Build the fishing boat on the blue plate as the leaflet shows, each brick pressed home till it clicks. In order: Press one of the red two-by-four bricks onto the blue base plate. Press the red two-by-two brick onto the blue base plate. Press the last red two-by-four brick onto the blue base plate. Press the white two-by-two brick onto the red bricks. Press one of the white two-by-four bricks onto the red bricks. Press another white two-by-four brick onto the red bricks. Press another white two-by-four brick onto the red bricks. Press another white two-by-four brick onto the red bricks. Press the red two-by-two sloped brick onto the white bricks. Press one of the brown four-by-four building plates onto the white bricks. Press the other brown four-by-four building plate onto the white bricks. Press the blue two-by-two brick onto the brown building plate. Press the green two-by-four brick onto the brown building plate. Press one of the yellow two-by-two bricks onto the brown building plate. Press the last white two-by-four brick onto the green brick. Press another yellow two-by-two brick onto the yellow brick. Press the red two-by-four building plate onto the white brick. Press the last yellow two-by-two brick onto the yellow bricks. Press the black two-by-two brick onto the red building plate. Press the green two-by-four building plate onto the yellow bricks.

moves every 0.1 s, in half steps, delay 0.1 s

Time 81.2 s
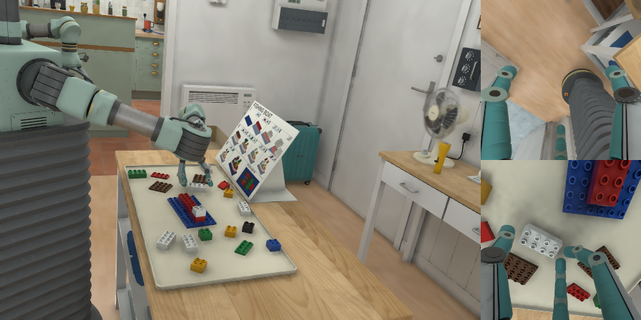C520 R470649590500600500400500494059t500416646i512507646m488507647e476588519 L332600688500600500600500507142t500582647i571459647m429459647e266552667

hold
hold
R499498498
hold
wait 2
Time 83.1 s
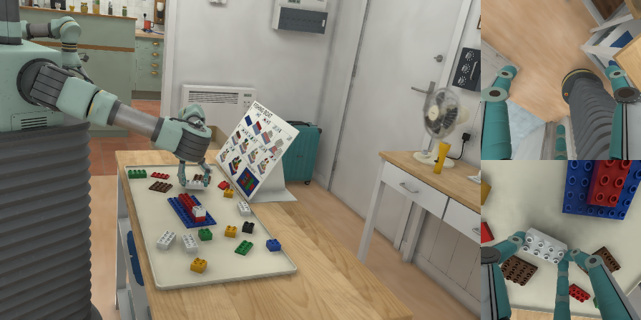C520 R470648589500600500400500494040t500434646i505508646m495508647e476587519 L332600688500600500600500507142t500582647i571459647m429459647e266552667

R508434411498480501500
R512452387498476501500
R513466373498474504500
R512478369498472504500
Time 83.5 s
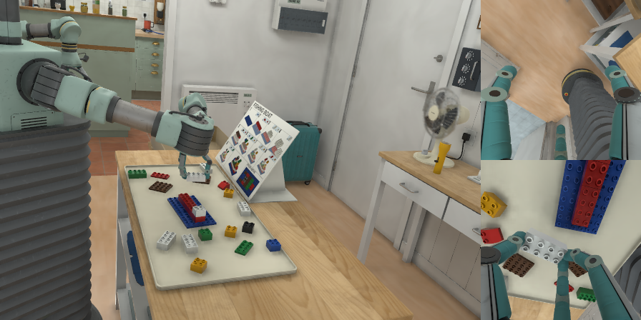C520 R471637577500600500401500484040t500434646i505507646m495508647e478579507 L332600688500600500600500507142t500582647i571459647m429459647e266552667

R514486368498472504500
R511492375500472503500
R512496385500474503500
R507500401498478501500
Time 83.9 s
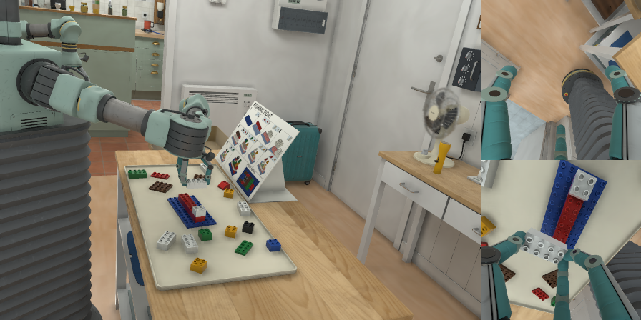C520 R473634556498600499405498468040t500434646i505507646m495508647e475573486 L332600688500600500600500507142t500582647i571459647m429459647e266552667

R507504420498482501500
R505508439498488501500
R502512462498492501500
R501514479
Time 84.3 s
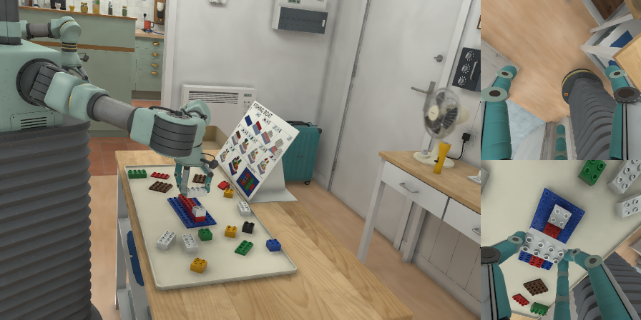C520 R475635541497600498409497458040t500434646i505507646m495508647e470569472 L332600688500600500600500507142t500582647i571459647m429459647e266552667

R499514493
R499510496
R499504498
hold
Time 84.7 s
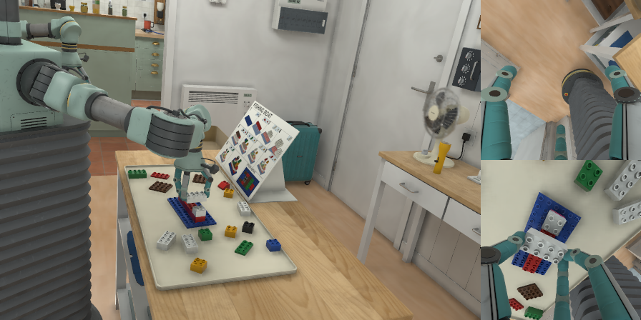C520 R475637539497600498410496456040t500434646i505507646m495508647e469568471 L333600688500600500600500507142t500582647i571459647m429459647e266552667

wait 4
R498498501
hold
hold
hold
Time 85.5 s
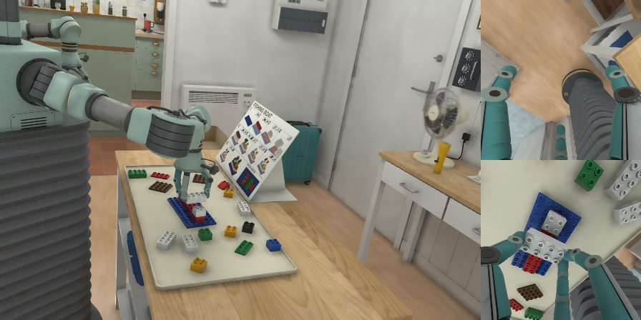C520 R475638539497600498410496456040t500434646i505507646m495508647e469569471 L332600688500600500600500507142t500582647i571459647m429459647e266552667

R500506500503498500500
R504512502504498502500
R503520500
R502520499
R499520496
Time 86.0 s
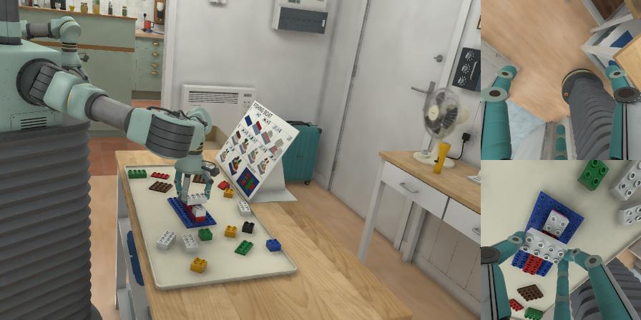C520 R476640539496600499411496455040t500434646i505507646m495508647e469569471 L332600688500600500600500507142t500582647i571459647m429459647e266552667

R501516494
R501512494t500534498i475480477m527478475
R500510497
R499508498
